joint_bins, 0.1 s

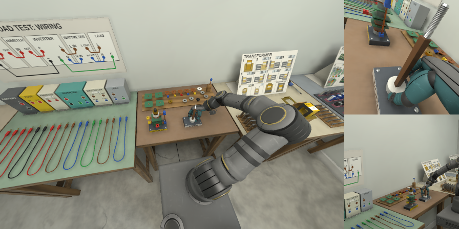R joints 77 41 57 109 11 53 -70, 409 -56 24, -28 27 -92, 70 72 0, 19, tips 13 17 104, 12 60 105, 5 37 54. Torso joints 476. Base. Head -10 52. Camera 14 145 613, 61 -11 -79, -17 -99 0

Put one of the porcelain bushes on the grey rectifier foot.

128 128 128 128 128 128 128 15 128 127 128 128 128 128 128 128 128 128 128 128 128 128 128
